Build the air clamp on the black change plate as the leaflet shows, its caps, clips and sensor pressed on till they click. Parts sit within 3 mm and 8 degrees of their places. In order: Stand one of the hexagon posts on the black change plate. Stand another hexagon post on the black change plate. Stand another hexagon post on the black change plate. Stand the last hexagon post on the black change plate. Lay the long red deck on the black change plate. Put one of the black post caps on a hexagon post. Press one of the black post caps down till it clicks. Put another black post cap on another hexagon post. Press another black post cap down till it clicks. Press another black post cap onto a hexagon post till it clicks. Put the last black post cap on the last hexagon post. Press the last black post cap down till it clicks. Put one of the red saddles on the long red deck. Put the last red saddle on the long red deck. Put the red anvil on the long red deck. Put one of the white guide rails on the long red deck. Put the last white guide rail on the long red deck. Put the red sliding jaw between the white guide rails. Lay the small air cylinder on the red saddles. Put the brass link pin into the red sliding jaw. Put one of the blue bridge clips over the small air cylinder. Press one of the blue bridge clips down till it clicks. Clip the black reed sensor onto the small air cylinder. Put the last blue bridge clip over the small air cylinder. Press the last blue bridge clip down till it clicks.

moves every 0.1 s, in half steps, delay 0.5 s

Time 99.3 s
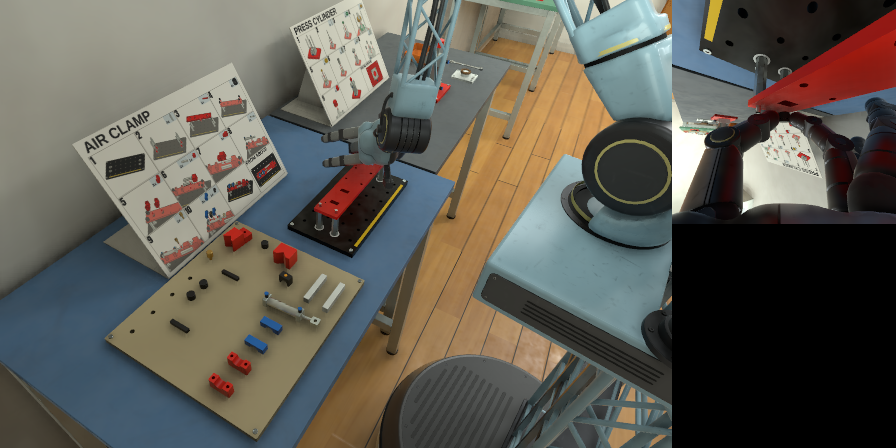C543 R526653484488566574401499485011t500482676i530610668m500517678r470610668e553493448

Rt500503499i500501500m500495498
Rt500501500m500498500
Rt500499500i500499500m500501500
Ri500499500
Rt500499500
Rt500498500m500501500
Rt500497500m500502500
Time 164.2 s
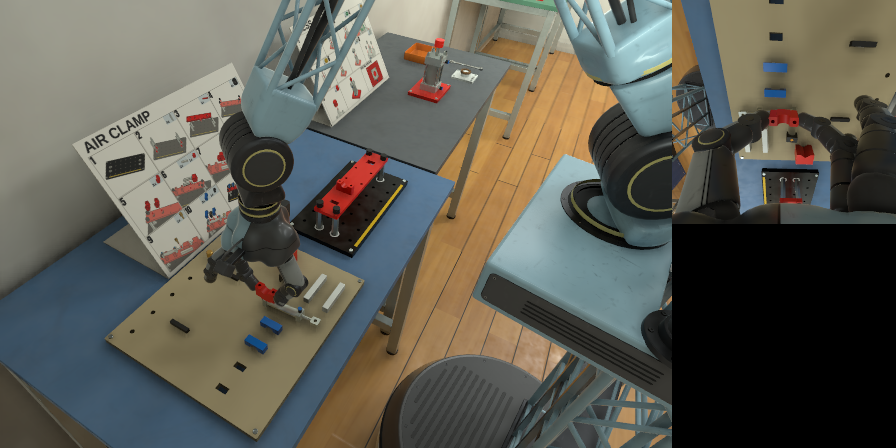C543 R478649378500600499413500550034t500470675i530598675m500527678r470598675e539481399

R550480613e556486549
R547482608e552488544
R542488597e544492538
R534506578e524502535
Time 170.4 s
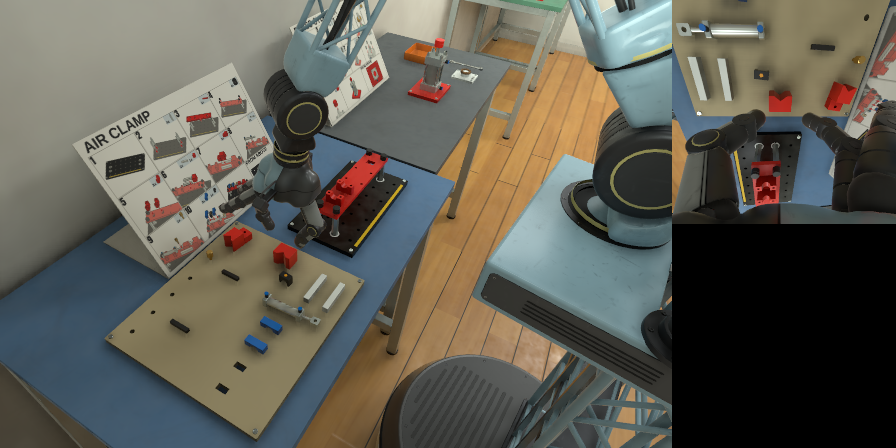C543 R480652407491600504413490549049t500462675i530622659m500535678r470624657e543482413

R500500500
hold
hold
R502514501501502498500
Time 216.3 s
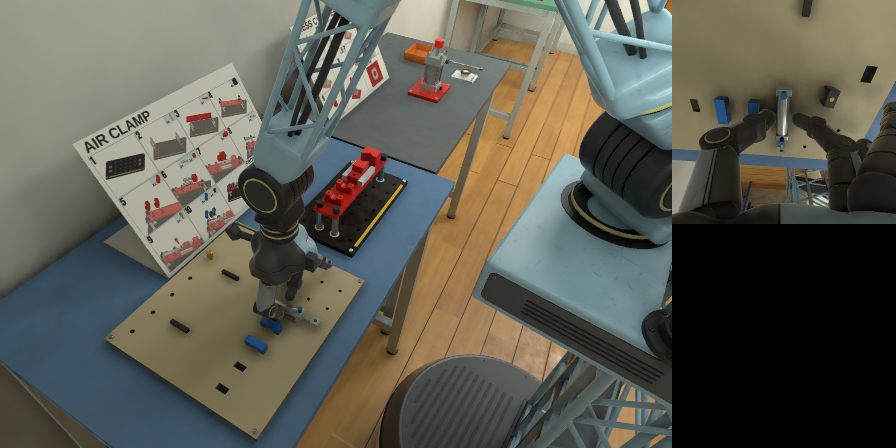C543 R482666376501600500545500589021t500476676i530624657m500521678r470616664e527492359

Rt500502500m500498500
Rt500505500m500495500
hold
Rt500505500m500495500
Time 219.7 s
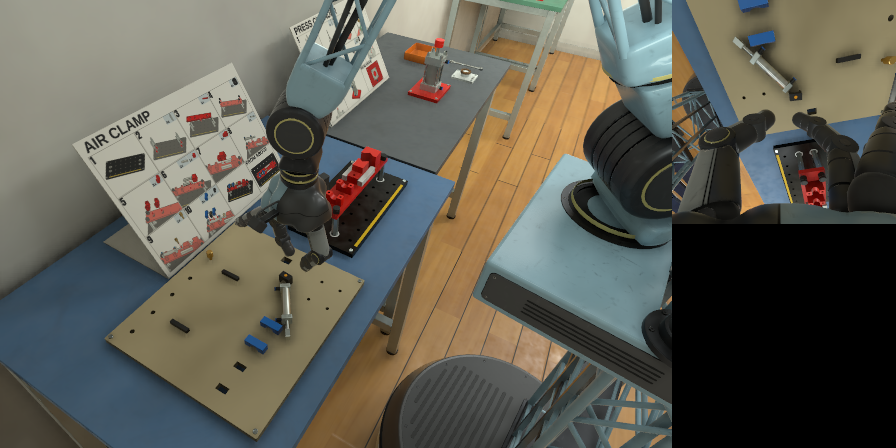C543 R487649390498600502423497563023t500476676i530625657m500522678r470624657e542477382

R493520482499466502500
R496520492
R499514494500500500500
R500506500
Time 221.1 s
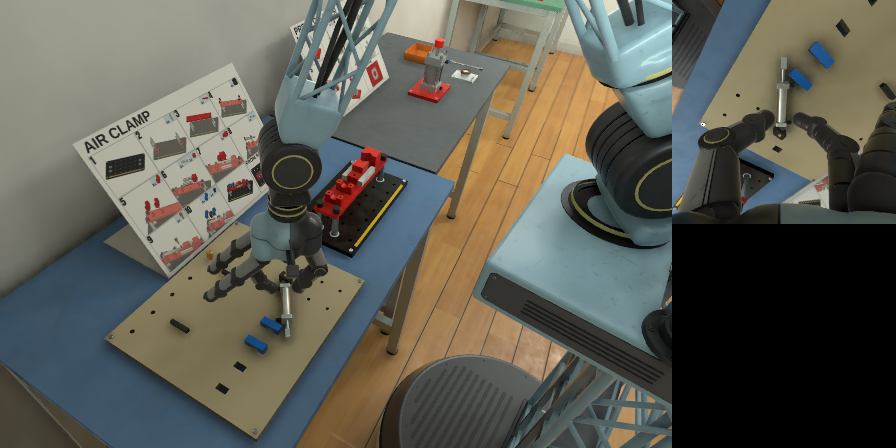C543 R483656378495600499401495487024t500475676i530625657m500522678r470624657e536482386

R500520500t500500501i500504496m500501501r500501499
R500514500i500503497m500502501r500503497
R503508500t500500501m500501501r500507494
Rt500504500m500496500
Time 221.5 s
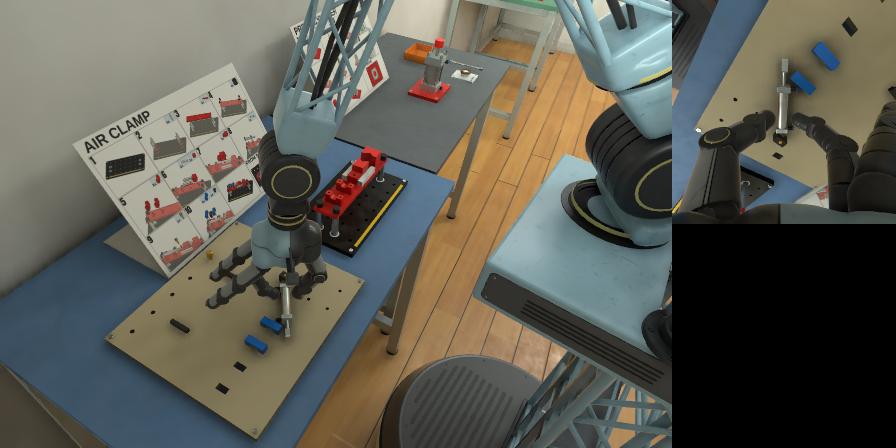C543 R483662378496600499401496487020t500477675i530622659m500520677r470625657e530487386

R500500500t500506500
Rm500495500
Rt500505500m500496500
Rt500502499m500499499
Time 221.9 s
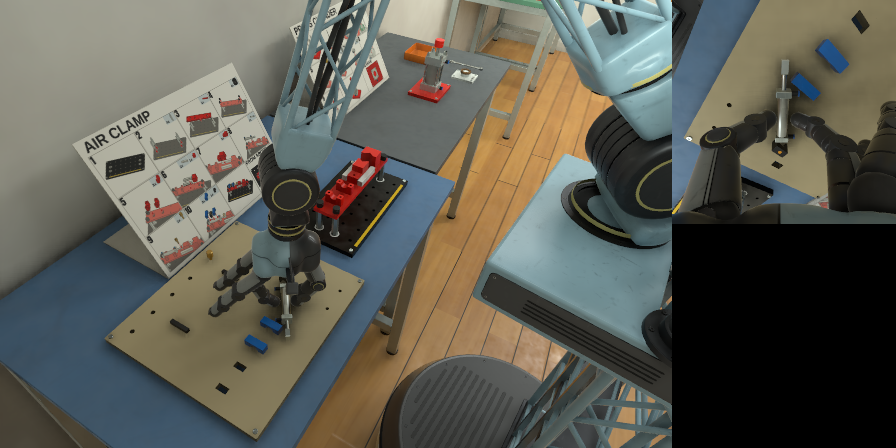C543 R483666378496600499401496487020t500477676i530624657m500520678r470620661e527489386

Rt500504498i500496504m500495498r500497502
Rt500503498i500493506r500495505
Rt500504499i500493506m500494498r500494505
R503500500500496500500i500494505r500492506
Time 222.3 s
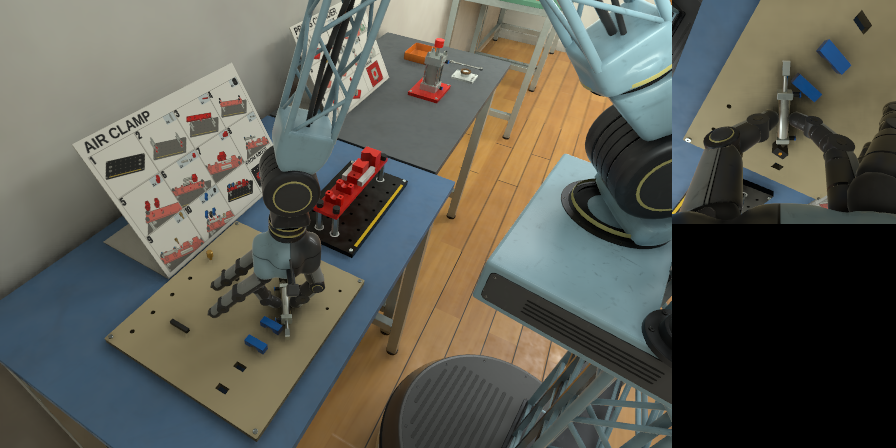C543 R483666378496600499401496487012t500481676i530624657m500517678r470624657e527489386

R507500498500488500500i500494504r500492506
R510500493499480502500r500493505
R514500491499472502500i500497502r500494504
R517500490500464500500i500495503r500495503
R518500489500460500500
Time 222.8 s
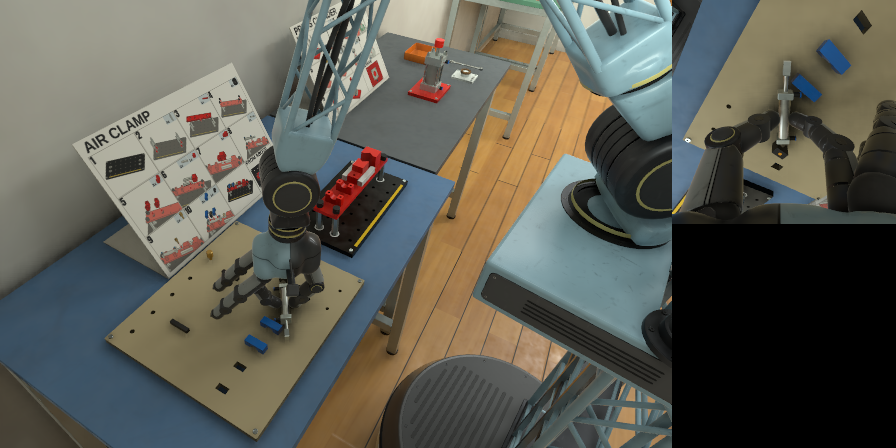C543 R483666378496600499401496487010t500482676i530618663m500516678r470619662e527489386

R518500489500460500500
R520500490500460500500
R521500488500460500500
R521500488500460500500
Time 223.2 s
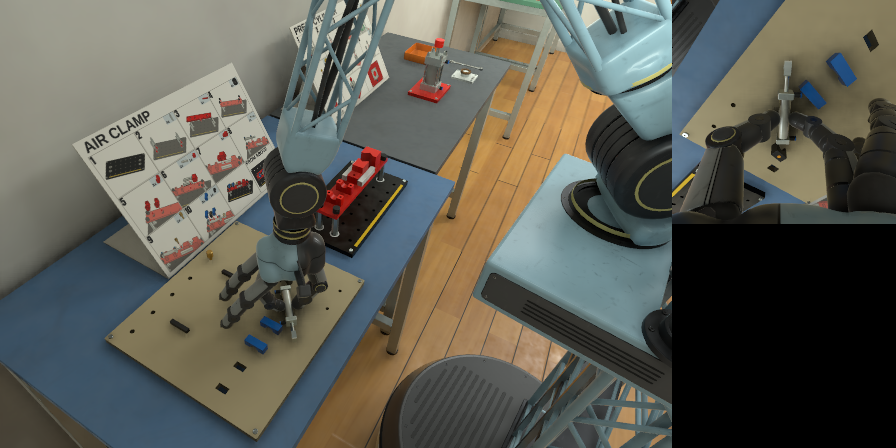C543 R485666376496600498405495470010t500482676i530613666m500516678r470611668e528488388

R520500487500460500500
R516500489500462500500
R514500491498466499500
R513500492498472499500
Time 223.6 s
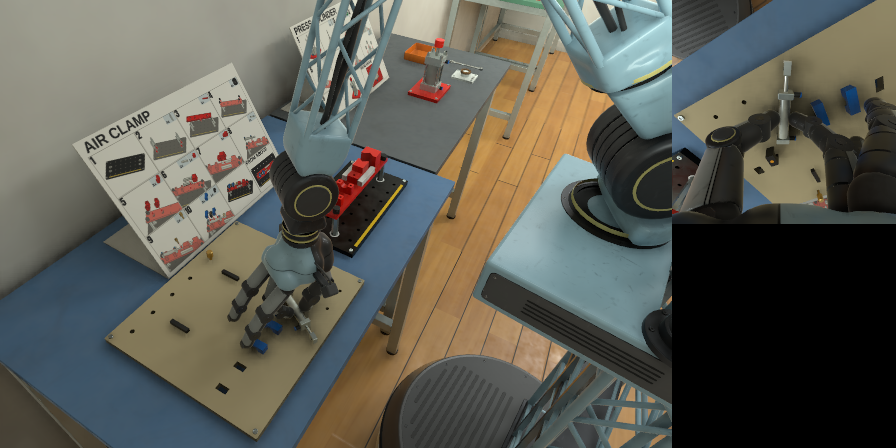C543 R489666374496600496419495442010t500482676i530609669m500516678r470608669e529488390

R511500496500482500500
R508500496500488500500
hold
hold
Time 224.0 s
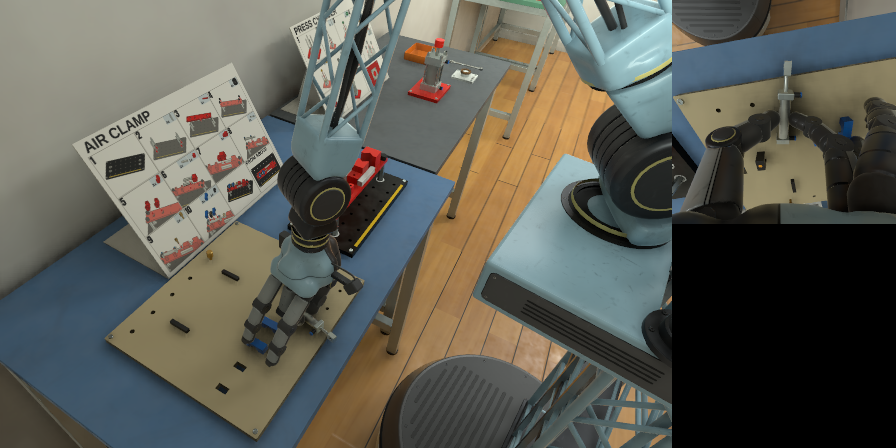C543 R493666371497600496437495423010t500482676i530609669m500516678r470608669e529488392

hold
hold
Rt500502499m500497499
Rt500501500m500499500
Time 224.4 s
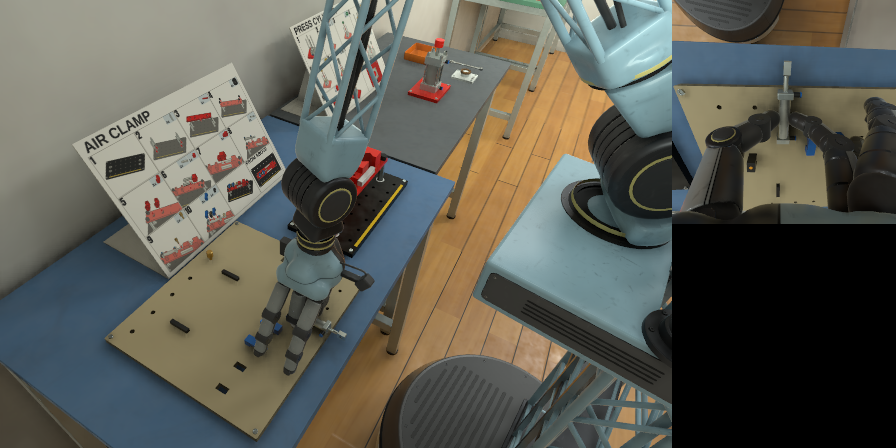C543 R495666370498600495450495414010t500482676i530609669m500516678r470608669e530488393

Rt500499500m500501500
Rt500499500
Rt500498500m500501500
Rm500502500
Rt500495500m500505500
Rt500494500m500504500
Rm500502500
Rt500496500
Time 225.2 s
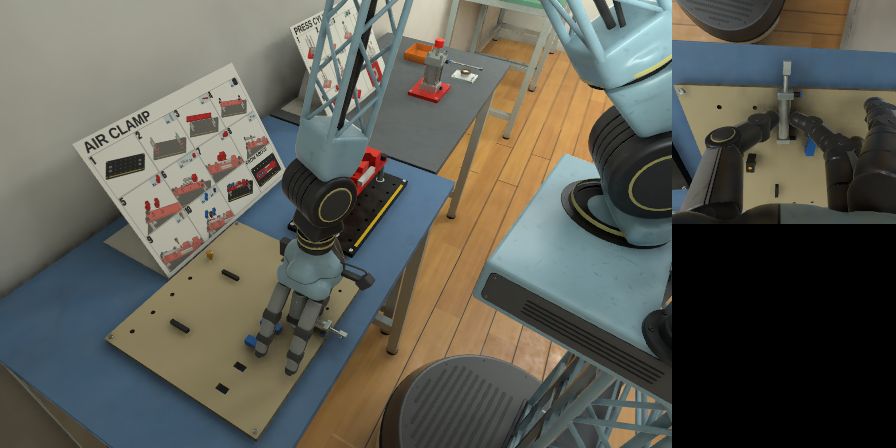C543 R495666370498600495450495413013t500481676i530609669m500518678r470608669e530488394

R500498500t500494500i500505497m500502500r500505497
R500494500i500510493r500511493
R500482500502502501500t500497500i500512491m500503500r500512491
R502464501502508504500t500496500i500510492m500506500r500510492
R501462498502518507500t500494500i500507494m500509500
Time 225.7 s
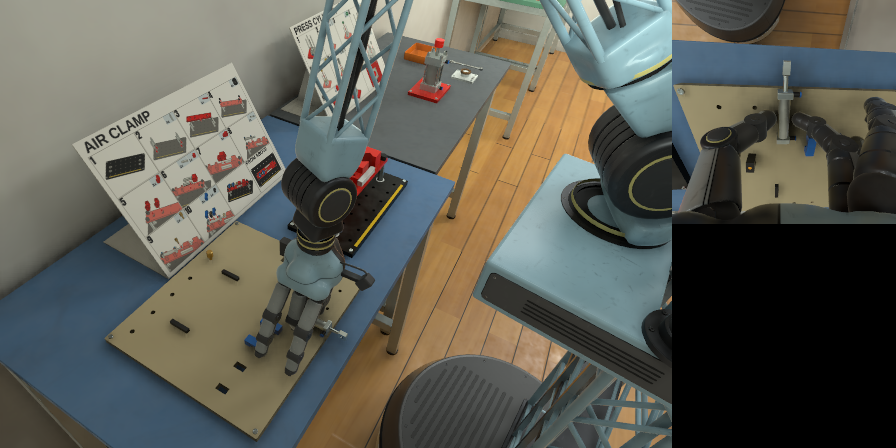C543 R495666370498600495450495413021t500477676i530609669m500521678r470608669e530488394

R501478498504526508500t500491500m500511500e524478461
R501494498507530508500t500490500i500503498m500511500r500505496e512486444
R500498497507530508500t500489500m500511500r500505496
R501496496508530509500t500488500m500512500e512492421
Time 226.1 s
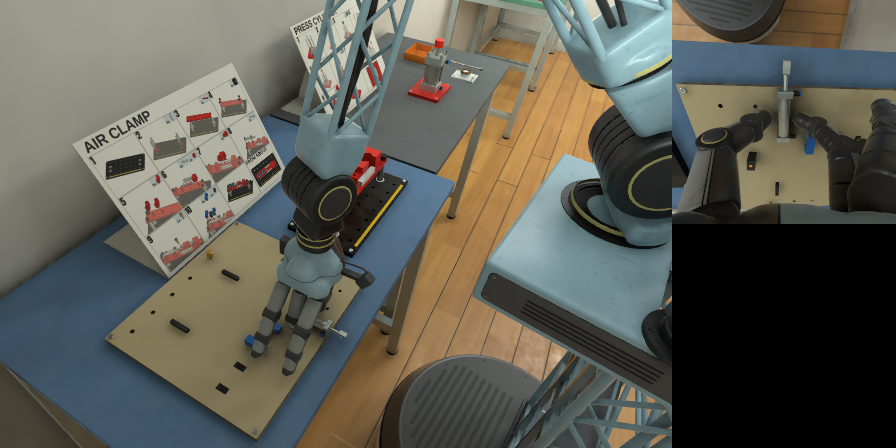C543 R495665370498600495450495414028t500472676i530617663m500523678r470619662e531486394

R501496496508530509500t500487500m500512500
R500498497510528507500t500487500m500512500
R500496497510528507500t500489500m500510500r500502498e516500419
R501496496510532507500
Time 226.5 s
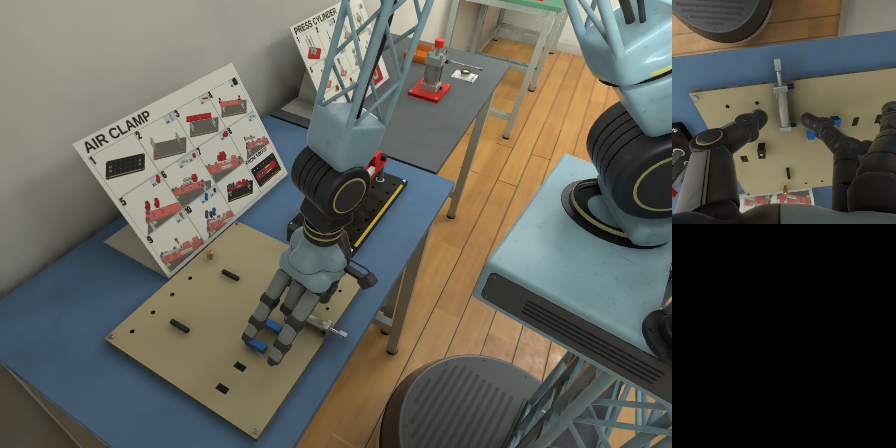C543 R495659370491600500434494426050t500462676i530625657m500536678r470622659e537481382

R498496496512534507500e515506424
R498496493514534505500e513508430
R498498493515542506500e510514427
R498498496520548507500
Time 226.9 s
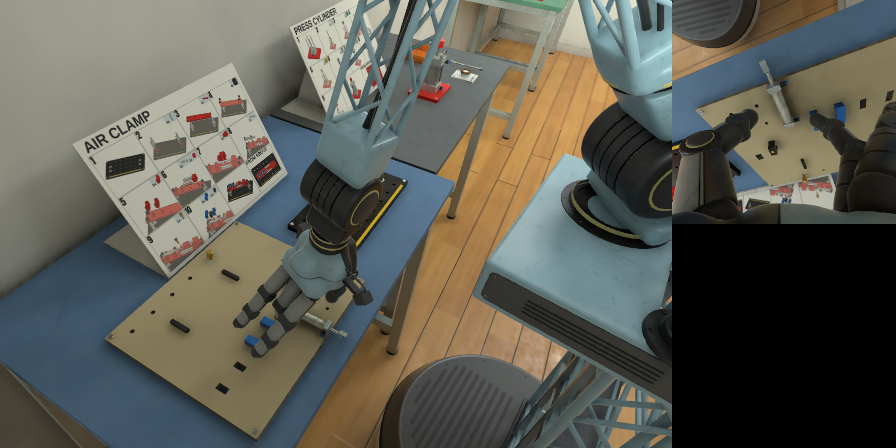C543 R495659369487599508419494442078t500449676i530625657m500550678r470623659e540480366

R498496493521552506500
R496496492520554503500
R496498495523554500500
R495498494522554497500
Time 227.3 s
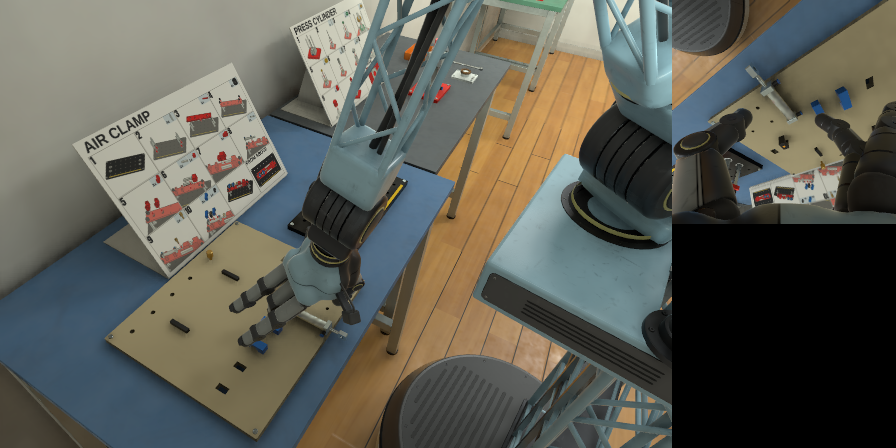C543 R495658369486597520407494465087t500444676i530625657m500554678r470623659e543482351

R493498492521554496500
R494498495519554494500
R494496495519550492500
R492496494516544492500
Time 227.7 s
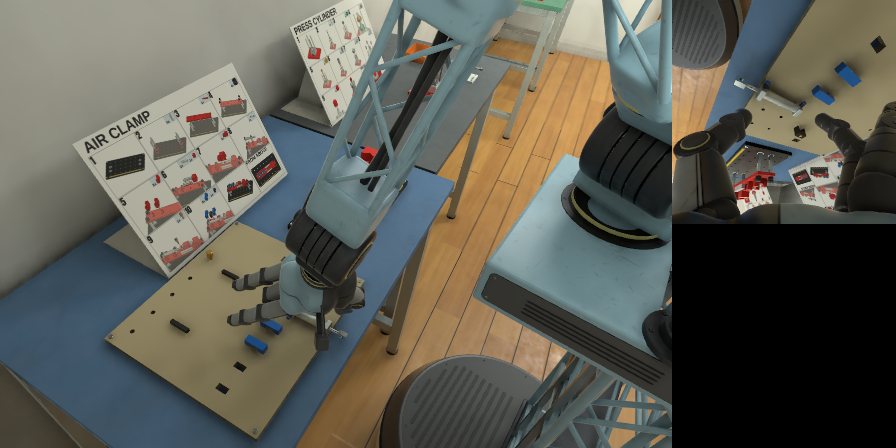C543 R494657368494592538400493504087t500444676i530625657m500554678r470623659e542487339

R492500494509528494500
R495504496
R500504497
R501504498
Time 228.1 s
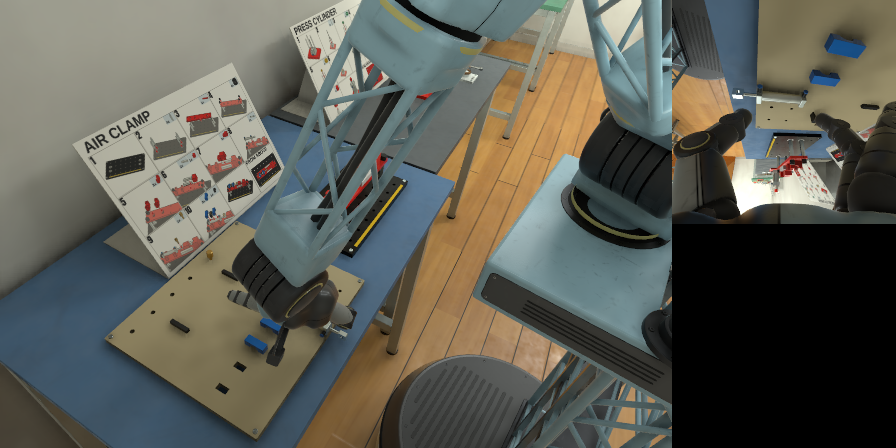C543 R494656367513586549408492538087t500444676i530625657m500554678r470623659e537493335

hold
hold
R500500500
hold
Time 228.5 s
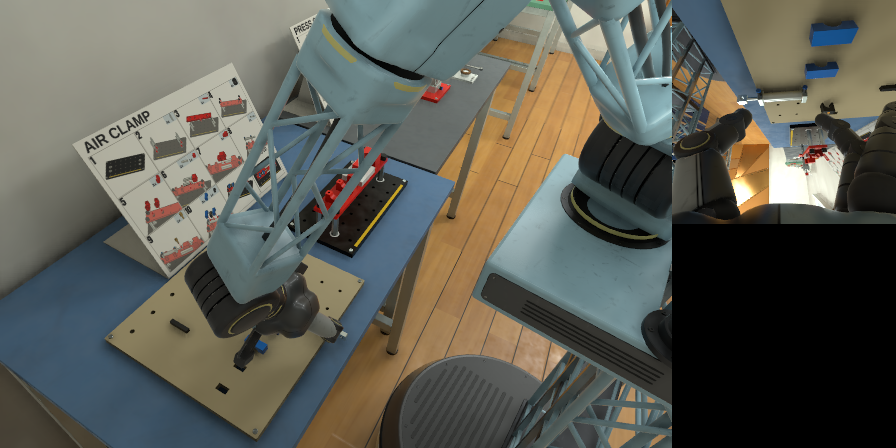C543 R492656366527582551418492557087t500444676i530625657m500554678r470623659e531499333

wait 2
R502514504502500501500m500499500r500502498
R502530504t500503500i500498502m500494500r500500499
R500538503502498501500t500500499i500499500m500499500r500502498
R499536502t500502500m500497500
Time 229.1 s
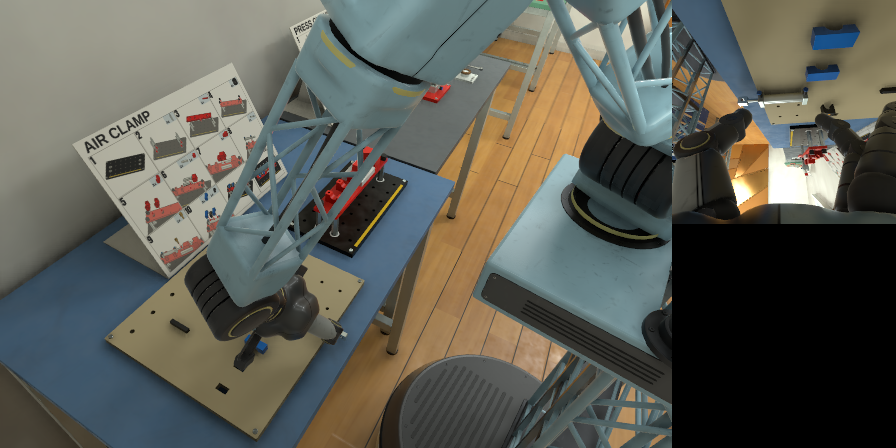C543 R492657365527582551418492556087t500444676i530625657m500554678r470623659e531499333

R502530501502500501500t500500499i500502498m500502500
R502520501i500503497r500505496
R500514500i500503497r500505496
R500508500i500505496r500503497
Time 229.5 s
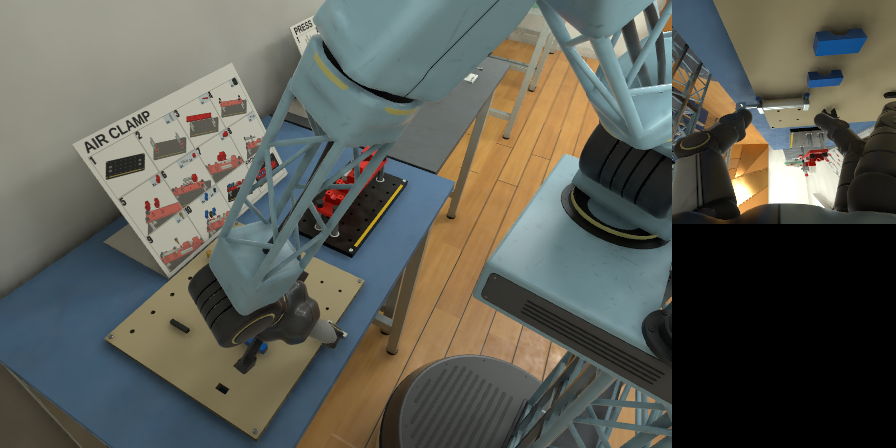C543 R493661366527581552418491556084t500444676i530624658m500552678r470621661e529502331

hold
Ri500505496r500501499
Ri500504496r500503497
Ri500502498
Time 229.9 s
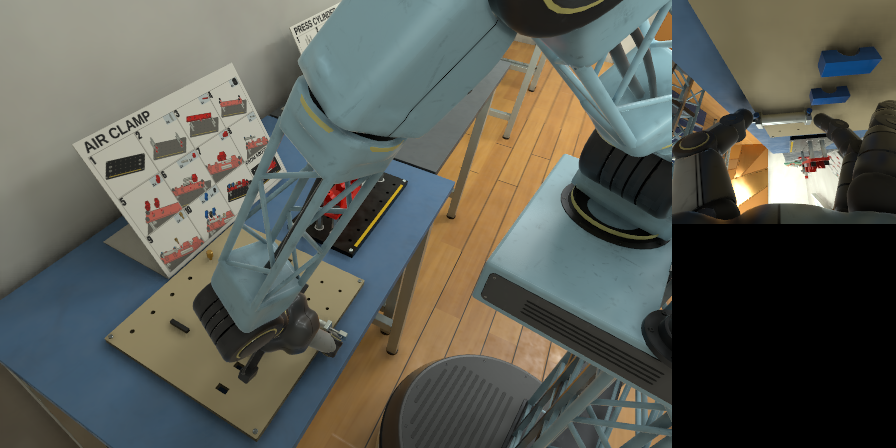C543 R493667366526581553418490556084t500445676i530621661m500552678r470623659e526507329

Rt500502501i500501499m500499500r500502498
Rt500505501m500495500
hold
Rt500505500m500495500
